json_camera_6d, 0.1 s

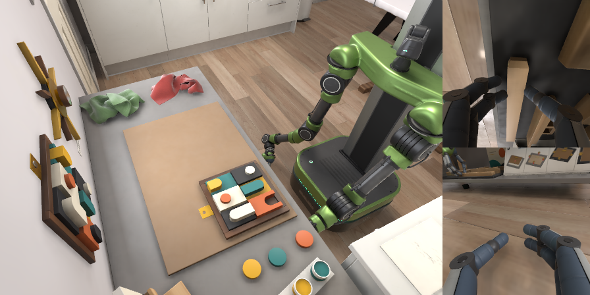R 242 152 1817, -62 75 -23, -76 -49 43, 22, tips 0 -20 145, 12 19 146, -12 19 146. L 147 565 1388, -14 45 88, -91 30 -29, 28, tips 0 20 146, 12 -30 147, -12 -20 147. Base. Camera 1542, -1 -65 -76
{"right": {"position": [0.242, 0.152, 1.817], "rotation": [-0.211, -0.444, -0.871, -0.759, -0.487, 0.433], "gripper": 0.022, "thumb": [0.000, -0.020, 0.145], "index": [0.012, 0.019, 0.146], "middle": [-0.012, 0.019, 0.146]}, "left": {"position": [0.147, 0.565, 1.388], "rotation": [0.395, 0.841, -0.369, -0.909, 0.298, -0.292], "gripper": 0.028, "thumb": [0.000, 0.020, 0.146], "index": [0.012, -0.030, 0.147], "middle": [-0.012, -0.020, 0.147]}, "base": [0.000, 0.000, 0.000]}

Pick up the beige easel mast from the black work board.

{"right": {"position": [0.242, 0.152, 1.817], "rotation": [-0.213, -0.445, -0.870, -0.759, -0.486, 0.434], "gripper": 0.022, "thumb": [0.000, -0.020, 0.146], "index": [0.012, 0.019, 0.146], "middle": [-0.012, 0.019, 0.146]}, "left": {"position": [0.146, 0.568, 1.394], "rotation": [0.389, 0.846, -0.364, -0.909, 0.287, -0.303], "gripper": 0.013, "thumb": [0.000, 0.013, 0.144], "index": [0.012, -0.024, 0.145], "middle": [-0.012, -0.013, 0.145]}, "base": [0.000, 0.000, 0.000]}
